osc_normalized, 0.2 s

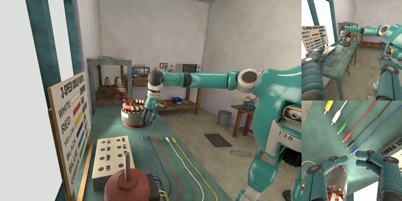R 491 -503 95, 3 -11 -99, 93 37 -1, 16, tips 0 -17 129, 12 16 130, -12 16 130. L 459 123 309, -15 -99 -7, -99 16 -3, 126, tips 0 75 145, 12 -74 147, -12 -74 147. Camera 885 -20 405, -61 -74 -29, -78 63 3

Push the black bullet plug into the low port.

[0.000, 0.001, -0.224, -0.017, -0.018, 0.028, 0.74, 0.000, 0.000, 0.000, 0.000, 0.000, 0.000, 0.000, 0.000, 0.000, 0.000, 0.000, 0.000, 0.000, 0.000, 0.000, -1.00, 0.000, 0.000, 0.000, 0.000, 0.000, 0.000, 0.000, 0.000, 0.000]
